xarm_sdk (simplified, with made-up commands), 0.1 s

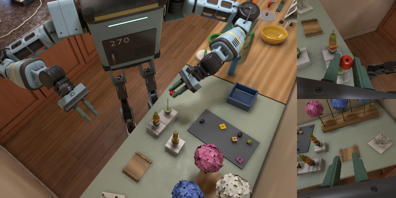R 449 -242 291, 67 46 -58, 57 -82 0, 24. L 381 119 203, 3 -82 -57, -100 -4 0, 25. Base. Camera 941 -107 972, -59 11 -80, 28 96 -7
right.set_servo_cartesian([448.9, -242.3, 290.9, -179.8, -54.8, 34.4])
right.set_gripper_position(184)
left.set_servo_cartesian([381.5, 118.9, 202.6, 179.6, -55.1, -87.2])
left.set_gripper_position(197)
base.move(0.0, 0.0, 0.0)

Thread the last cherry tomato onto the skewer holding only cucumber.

right.set_servo_cartesian([449.1, -242.3, 290.9, -179.7, -54.8, 34.3])
left.set_servo_cartesian([382.6, 100.1, 202.3, 179.7, -54.8, -87.1])
left.set_gripper_position(183)
base.move(-0.1, -0.2, 0.0)
